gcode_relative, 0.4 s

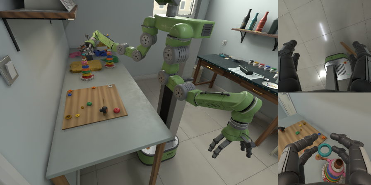R 601 -444 287, 62 66 -43, 73 -69 -1, 27, tips 18 -22 146, 18 21 146, -18 25 147, -18 -25 146. L 29 659 124, -2 19 -98, 93 -36 -9, 126, tips 18 74 147, 18 -74 147, -18 -74 147, -18 74 147. Base. Camera 556 833 664, -31 -77 -56, -94 35 4

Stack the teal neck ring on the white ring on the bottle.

T1 G91 G1 X4.9 Y-46.0 Z-7.6 A-0.1 B-0.2 C-0.8 S26.5
T2 G91 G1 X0.0 Y-0.8 Z0.6
